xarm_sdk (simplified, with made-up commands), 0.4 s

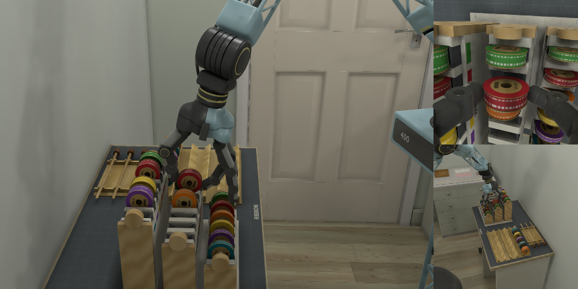R 687 -33 169, 23 -6 -97, -94 25 -24, 46, tips 0 -36 176, 30 95 177, 0 34 178, -30 95 176. Base. Camera 854 929 727, -20 -87 -44, -97 23 0
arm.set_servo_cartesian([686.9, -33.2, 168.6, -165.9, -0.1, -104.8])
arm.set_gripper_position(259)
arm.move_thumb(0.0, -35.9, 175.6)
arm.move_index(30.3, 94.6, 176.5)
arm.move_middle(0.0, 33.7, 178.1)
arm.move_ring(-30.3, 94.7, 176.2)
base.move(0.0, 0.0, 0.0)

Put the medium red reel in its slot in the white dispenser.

arm.set_servo_cartesian([691.0, -34.3, 148.8, -165.9, -0.1, -104.7])
arm.set_gripper_position(174)
arm.move_thumb(0.0, -28.9, 174.1)
arm.move_index(30.3, 94.9, 176.5)
arm.move_middle(0.0, 23.2, 175.6)
arm.move_ring(-30.3, 94.2, 175.9)
